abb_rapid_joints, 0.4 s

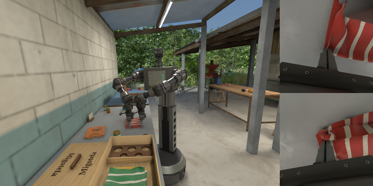R joints 83 11 -124 88 -55 -5 36, 489 -128 17, -2 -1 -100, -75 -66 2, 3. L joints 76 -6 -113 86 -67 -12 133, 416 -27 27, -1 -1 -100, -76 -65 1, 2. Torso joints 820. Base. Camera 1416 734 602, -78 -60 -19, -60 80 -5
T_ROB_R: MoveAbsJ [82.8,10.9,-124.1,87.7,-55.1,-5.0,36.0], vmax, fine, tool0;
T_ROB_R: g_MoveTo 2.5;
T_ROB_L: MoveAbsJ [76.3,-6.2,-113.3,85.5,-66.6,-11.7,132.9], vmax, fine, tool0;
T_ROB_L: g_MoveTo 2.0;
Set_torso [820.4];
Set_base [0.0,0.0,0.0];

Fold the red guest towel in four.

T_ROB_R: MoveAbsJ [85.0,12.5,-122.9,91.6,-56.9,-4.7,37.7], vmax, fine, tool0;
T_ROB_R: g_MoveTo 1.9;
T_ROB_L: MoveAbsJ [78.4,-6.3,-111.1,88.5,-69.1,-10.7,135.7], vmax, fine, tool0;
T_ROB_L: g_MoveTo 4.8;
Set_base [-0.1,0.0,0.0];
